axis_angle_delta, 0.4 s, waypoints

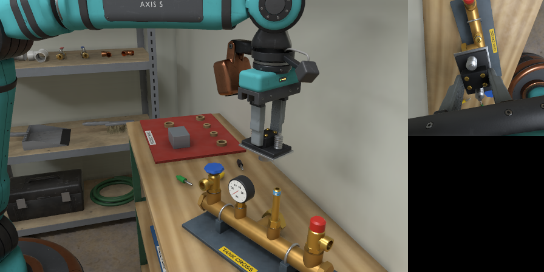R 755 -258 251, 0 1 -100, -83 -56 0, 40. Camera 581 -829 494, 10 92 -39, 99 -11 0

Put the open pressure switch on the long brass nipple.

position: 1.2 -4.9 -1.7; rotation: -0.41 -0.09 0.91 1.0; gripper: 2.8
